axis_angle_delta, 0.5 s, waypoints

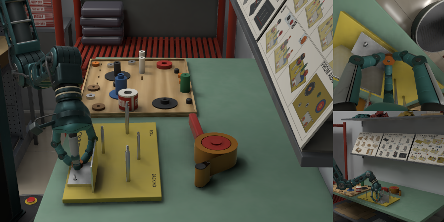R 457 -284 37, 4 0 -100, -53 85 -2, 21, tips 0 -17 151, 16 9 152, -17 10 151. Base. Camera 1036 -1183 688, -32 84 -44, 93 36 1

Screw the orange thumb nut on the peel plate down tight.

position: 0.1 0.1 0.1; rotation: 0.07 -0.09 -0.99 3.9; gripper: 0.7; thumb: 0.0 0.4 -0.2; index: -0.5 -0.3 -0.3; middle: 0.6 -0.3 -0.2
base: 0.0 0.0 0.0
